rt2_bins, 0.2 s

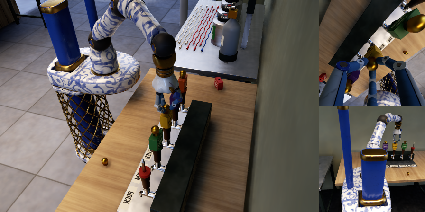R 521 -336 305, 1 0 -100, -98 -22 -1, 22, tips 0 -18 146, 18 9 146, -16 11 146. Base. Camera 766 -1020 941, -28 70 -66, 94 34 -4

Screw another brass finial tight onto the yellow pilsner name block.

0 128 128 133 128 128 143 215 128 125 129 133 129 130 124 131 130 128 128 128
